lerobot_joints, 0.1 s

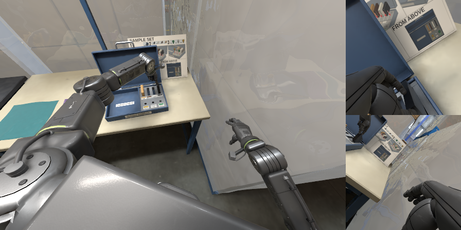R joints -1 37 -22 137 12 -61 26, 448 -140 937, 37 11 -92, 87 31 39, 81, tips 13 -10 103, 18 89 104, 3 90 105, -11 90 102, -24 88 86. L joints 72 38 -74 53 61 -61 55, 688 332 918, -6 -25 -97, -83 -53 18, 18, tips 13 -18 105, 12 -61 106, 6 -37 61, -8 -33 53, -19 -34 47. Torso joints 751. Base. Head 19 53. Camera 124 25 1413, 56 19 -80, 33 -95 0
{"right_j1.pos": -0.6, "right_j2.pos": 36.6, "right_j3.pos": -21.8, "right_j4.pos": 137.1, "right_j5.pos": 11.5, "right_j6.pos": -60.9, "right_j7.pos": 26.0, "right_grip.pos": 100, "right_thumb_x.pos": 12.7, "right_thumb_y.pos": -10.4, "right_thumb_z.pos": 103.3, "right_index_x.pos": 17.7, "right_index_y.pos": 89.0, "right_index_z.pos": 104.3, "right_middle_x.pos": 3.3, "right_middle_y.pos": 89.6, "right_middle_z.pos": 105.3, "right_ring_x.pos": -10.5, "right_ring_y.pos": 90.0, "right_ring_z.pos": 102.2, "right_little_x.pos": -23.7, "right_little_y.pos": 87.9, "right_little_z.pos": 85.7, "left_j1.pos": 71.9, "left_j2.pos": 38.0, "left_j3.pos": -74.3, "left_j4.pos": 53.3, "left_j5.pos": 61.0, "left_j6.pos": -60.5, "left_j7.pos": 55.2, "left_grip.pos": 23, "left_thumb_x.pos": 12.6, "left_thumb_y.pos": -18.3, "left_thumb_z.pos": 104.5, "left_index_x.pos": 12.5, "left_index_y.pos": -61.3, "left_index_z.pos": 105.9, "left_middle_x.pos": 5.6, "left_middle_y.pos": -36.8, "left_middle_z.pos": 61.0, "left_ring_x.pos": -8.3, "left_ring_y.pos": -32.9, "left_ring_z.pos": 53.4, "left_little_x.pos": -18.5, "left_little_y.pos": -33.7, "left_little_z.pos": 47.1, "t1.pos": 751.4, "forward.pos": 0.0, "left.pos": 0.0, "turn_left.pos": 0.0, "pan.pos": 19.0, "tilt.pos": 53.4}

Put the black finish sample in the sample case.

{"right_j1.pos": -0.6, "right_j2.pos": 36.6, "right_j3.pos": -21.8, "right_j4.pos": 137.1, "right_j5.pos": 11.5, "right_j6.pos": -60.9, "right_j7.pos": 26.0, "right_grip.pos": 100, "right_thumb_x.pos": 12.5, "right_thumb_y.pos": -10.3, "right_thumb_z.pos": 103.3, "right_index_x.pos": 17.8, "right_index_y.pos": 89.0, "right_index_z.pos": 104.3, "right_middle_x.pos": 3.3, "right_middle_y.pos": 89.6, "right_middle_z.pos": 105.3, "right_ring_x.pos": -10.6, "right_ring_y.pos": 89.9, "right_ring_z.pos": 102.2, "right_little_x.pos": -23.7, "right_little_y.pos": 87.8, "right_little_z.pos": 85.8, "left_j1.pos": 71.9, "left_j2.pos": 38.0, "left_j3.pos": -74.3, "left_j4.pos": 53.4, "left_j5.pos": 61.0, "left_j6.pos": -60.5, "left_j7.pos": 55.2, "left_grip.pos": 22, "left_thumb_x.pos": 12.6, "left_thumb_y.pos": -19.3, "left_thumb_z.pos": 104.5, "left_index_x.pos": 12.5, "left_index_y.pos": -60.3, "left_index_z.pos": 105.9, "left_middle_x.pos": 5.6, "left_middle_y.pos": -37.0, "left_middle_z.pos": 61.2, "left_ring_x.pos": -8.3, "left_ring_y.pos": -33.1, "left_ring_z.pos": 54.9, "left_little_x.pos": -17.5, "left_little_y.pos": -32.7, "left_little_z.pos": 50.1, "t1.pos": 751.6, "forward.pos": -0.1, "left.pos": -0.1, "turn_left.pos": 0.0, "pan.pos": 19.0, "tilt.pos": 53.4}
